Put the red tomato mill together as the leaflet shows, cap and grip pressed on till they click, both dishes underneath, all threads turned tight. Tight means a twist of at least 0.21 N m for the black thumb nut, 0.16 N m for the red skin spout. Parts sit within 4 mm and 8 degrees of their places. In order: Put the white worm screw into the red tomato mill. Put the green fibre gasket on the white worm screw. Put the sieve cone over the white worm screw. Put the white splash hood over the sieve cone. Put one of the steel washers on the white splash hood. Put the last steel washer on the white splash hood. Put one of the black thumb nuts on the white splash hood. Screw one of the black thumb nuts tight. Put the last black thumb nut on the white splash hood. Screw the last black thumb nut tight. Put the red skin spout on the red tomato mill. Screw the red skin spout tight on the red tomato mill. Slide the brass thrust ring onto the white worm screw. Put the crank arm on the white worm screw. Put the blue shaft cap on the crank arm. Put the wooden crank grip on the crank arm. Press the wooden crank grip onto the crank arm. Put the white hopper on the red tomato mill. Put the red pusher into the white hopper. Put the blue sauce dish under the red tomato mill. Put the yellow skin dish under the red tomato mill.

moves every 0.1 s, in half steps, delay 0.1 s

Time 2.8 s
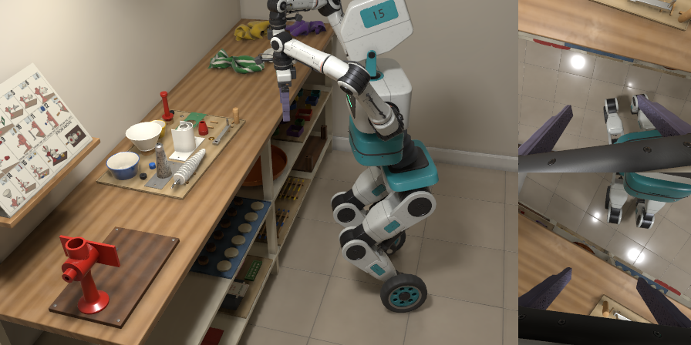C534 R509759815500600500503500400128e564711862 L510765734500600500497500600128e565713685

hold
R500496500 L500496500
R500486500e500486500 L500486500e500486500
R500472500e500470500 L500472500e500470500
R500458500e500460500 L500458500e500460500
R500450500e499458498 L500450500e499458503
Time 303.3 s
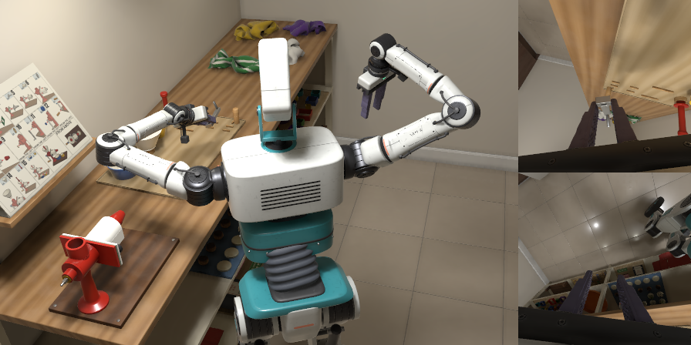C534 R577739675494596529423514437048e624702601 L439775743536556575408535518025e375731630

hold
hold
hold
B499500505
B499500519
B500500536
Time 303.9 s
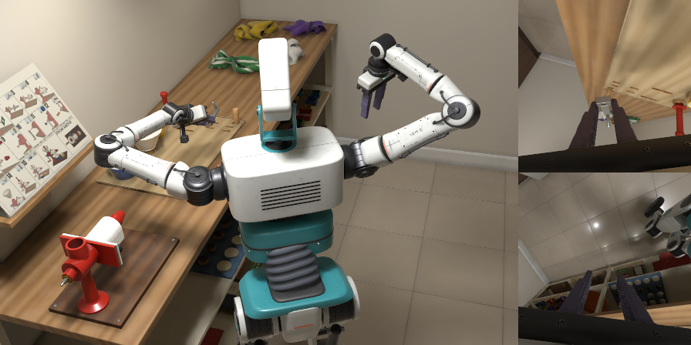C534 R577739676494596529424514437048e624701601 L438774741536556574408537516025e374731628

R498500501 L497500499 B501500546
L497500499 B500500544
B500500532
L502498499 B498500514
L503500503 B490500506
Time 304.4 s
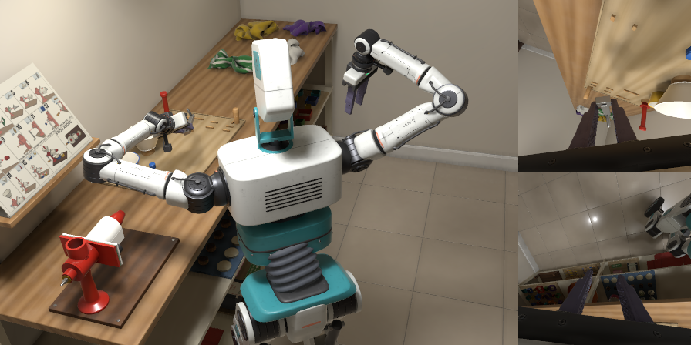C534 R564739685490596528433515427048e622701619 L417774730525556579407537503025e370731608

R502500499 L503500501 B475500510
B460499519
B450499525
L501496496 B448499526
B452499523
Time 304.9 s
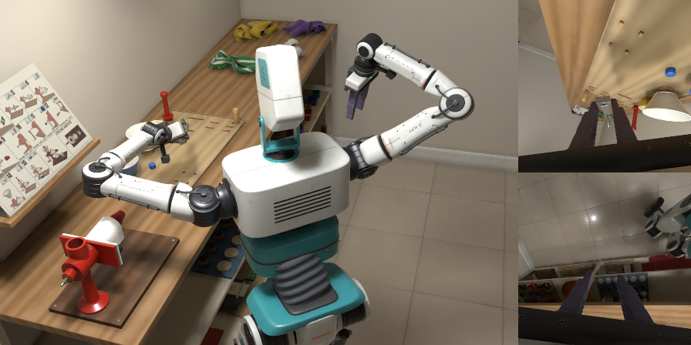C534 R564739674489596527438514423048e626701610 L415774711520556580407537498025e375731586

B463499518
L501502504 B478500511
hold
hold
L499502503
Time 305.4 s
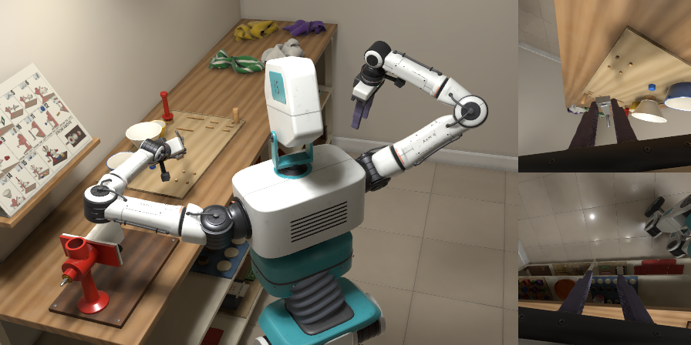C534 R566739661487595527442515420048e630702601 L415774689515556581407537492025e381731563

hold
hold
hold
hold
L497494478
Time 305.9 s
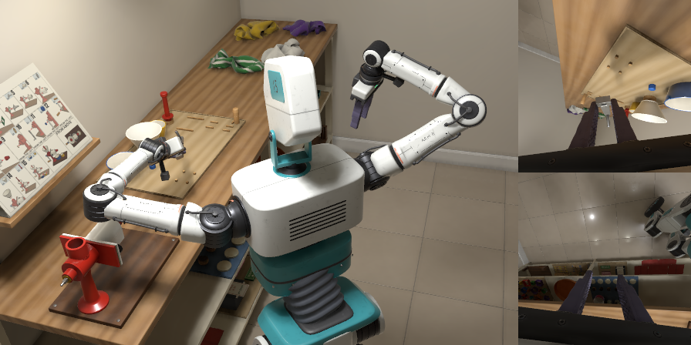C534 R565739662487596527442514420048e630701602 L414774690516556581407537493025e381731564

L493488452499498496500
L492480429496492489500
L494476414492486482500
L494476408490482476500
L495478405489480472500
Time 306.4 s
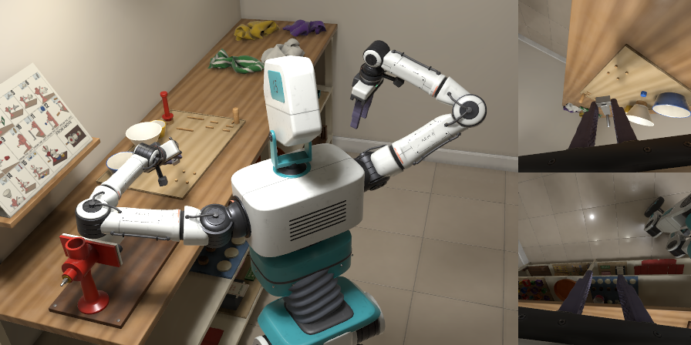C534 R565739662487596526442514420048e630702602 L413770673515558580412545484025e379733550

L497478404488480470500
L499478406486480471500
L499478406486480471500
L499480404486480471500
L499480404486482469500
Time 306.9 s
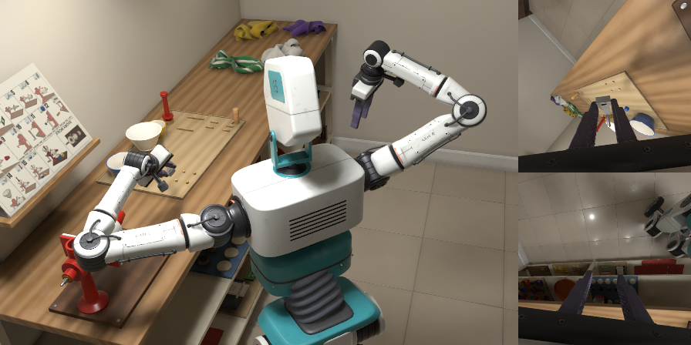C534 R565739662487596526442514420048e630702602 L412764647516562577433564462025e382740527

L501478405486482469500
L501480405486482469500e531546444
L501480403486482471500
L501482403486484471500
L500484401484484469500
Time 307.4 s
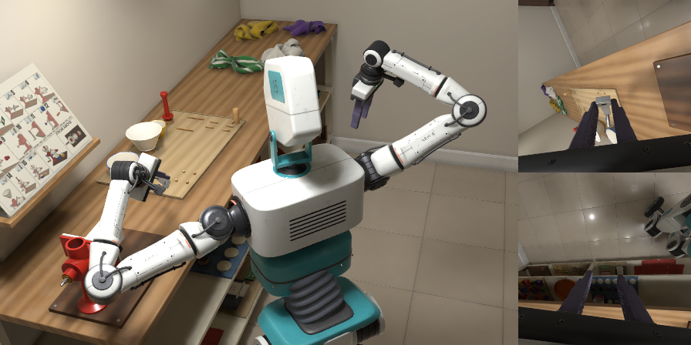C534 R565739662487596526442514420048e630702602 L412759620521566572460573445025e390752509

L498482402482484470500
L498482402482482470500e528538474
L498484402482482470500e527536479
L496484401483482472500e527528479
L494486401483482472500e526520481
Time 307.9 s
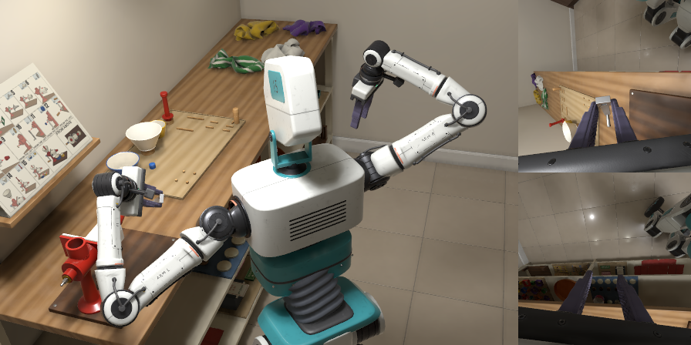C534 R565739662487596527442514420048e630701602 L412754593528569566492571430025e399763499

L491488400481482473500e528510474
L489490399481482473500e541490458
L487490399481482473500e555472443
L484492398481480474500e565460440
L481494399479480475500e571450440
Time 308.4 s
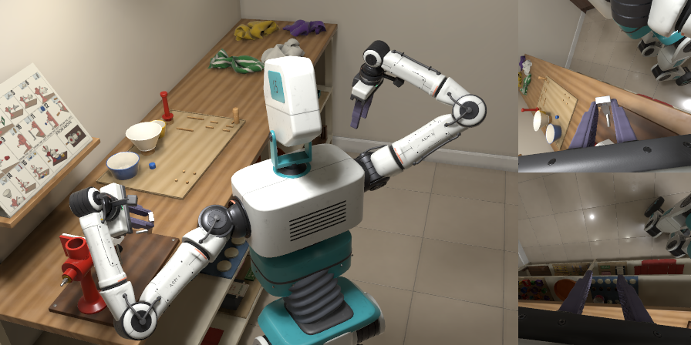C534 R565739661487596527442514420048e630702602 L409751566534572560522556420025e410763489

L474498399480478477500e579436444
L469500401480476477500e588412447
L463504403481476479500e588394459
L455508405481474481500e569386480
L446514410482474483500e546392498
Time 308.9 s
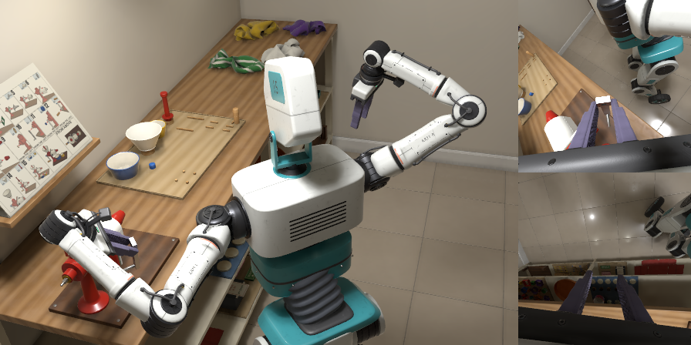C534 R565739661487596527442515420048e630702602 L401752539538574555550534420025e432743475

L437520415481472485500e514410512
L428526424481470485500e485436519
L420532433483468486500e467458521
L413538446484468488500e450480522
L409542458484468490500
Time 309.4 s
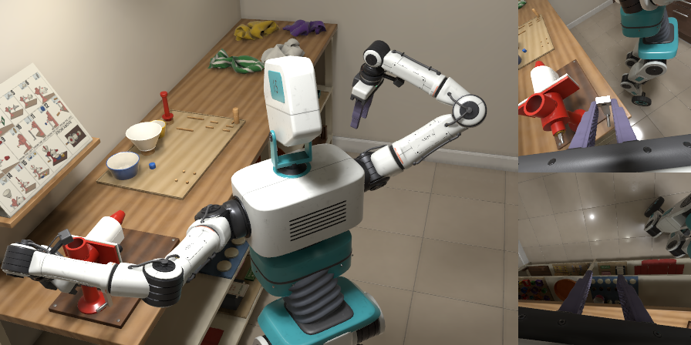C534 R565739662487596527442514420048e630702602 L382758518534577554574513434025e434723478

L405546473486466490500e439490532
L405548486489464491500e438488536
L404550501490466495500
L409548518491468497500
L436540543493478498500
